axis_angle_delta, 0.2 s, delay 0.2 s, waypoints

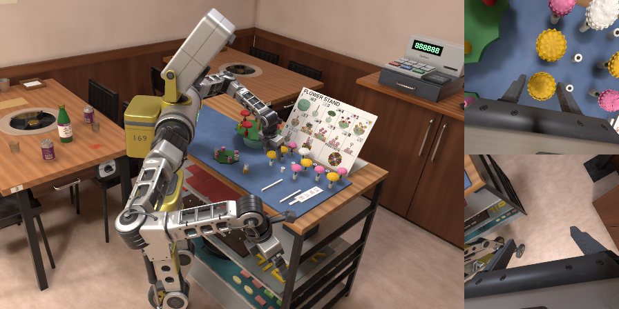R 363 -486 219, 37 21 -91, 49 -87 0, 110. L 430 333 64, 20 21 -96, 71 -71 -1, 62. Base. Camera 221 -1285 1000, 1 86 -51, 100 3 7

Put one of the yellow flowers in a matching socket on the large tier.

right position: 0.0 0.0 0.0; rotation: 0.22 -0.97 0.05 0.2
left position: 0.0 0.0 0.0; rotation: -0.12 -0.34 0.93 0.9; gripper: 4.1
base: 0.0 0.0 0.0
